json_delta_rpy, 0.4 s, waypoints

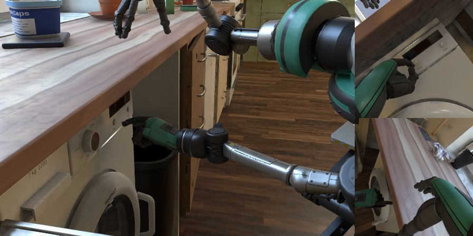R 449 -420 992, 0 0 -100, 100 0 0, 96, tips 15 -12 123, 21 106 124, 4 106 125, -13 107 122, -28 104 102. L 502 -383 718, 41 -63 -66, -36 55 -75, 0, tips 33 -78 94, 29 -110 121, 6 -40 64, -10 -38 58, -22 -38 55. Camera 870 398 1120, -49 -79 -36, -85 53 0

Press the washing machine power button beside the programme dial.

{"right": {"position": {"x": 0.0, "y": 0.2, "z": 0.0}}, "left": {"position": {"x": -0.8, "y": -3.7, "z": -0.4}, "thumb": {"thumb_x": -0.1, "thumb_y": 0.0, "thumb_z": 0.4}, "index": {"index_x": 0.0, "index_y": 0.1, "index_z": 0.1}, "middle": {"middle_x": 0.0, "middle_y": 0.0, "middle_z": -0.1}, "ring": {"ring_x": -0.1, "ring_y": 0.0, "ring_z": -0.2}, "little": {"little_x": 0.2, "little_y": -0.1, "little_z": 0.0}}}
